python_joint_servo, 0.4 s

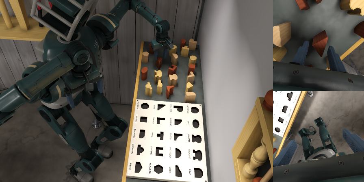R joints 148 54 -102 115 -43 108 -95, 290 -218 367, 0 0 -100, -35 -94 0, 110. L joints 88 104 -92 127 88 -86 -17, 279 432 77, 0 0 -100, -65 -76 0, 45. Torso joints 349. Base. Camera 783 -690 1124, -34 58 -74, 86 51 1
right.servo_j([2.587, 0.937, -1.777, 2.004, -0.758, 1.878, -1.656])
right.gripper.move(0.110)
left.servo_j([1.538, 1.807, -1.612, 2.224, 1.531, -1.507, -0.292])
left.gripper.move(0.045)
torso.move(0.349)
base.move(0.000, 0.000, 0.000)

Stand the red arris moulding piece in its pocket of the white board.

left.servo_j([1.486, 1.795, -1.667, 2.214, 1.476, -1.414, -0.285])
